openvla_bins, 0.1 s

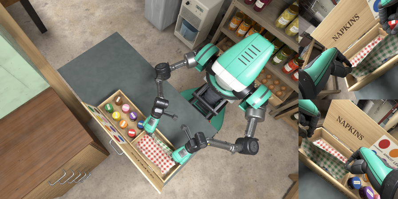R 15 197 1138, 0 50 86, -58 70 -41, 0, tips 15 43 125, 16 57 125, 7 45 62, -10 43 56, -22 42 51. L 139 322 1096, -12 42 90, 80 -50 34, 0, tips 12 -36 124, 18 -48 125, 6 -45 63, -10 -43 56, -22 -42 51. Base. Camera 1264, 5 -37 -93

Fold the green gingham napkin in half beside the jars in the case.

128 128 128 128 128 128 1 128 128 128 128 128 128 128 128 128 128 128 128 128 128 128 128 128 128 128 128 128 0 128 128 128 128 128 128 128 128 128 128 128 128 128 128 128 128 128 128
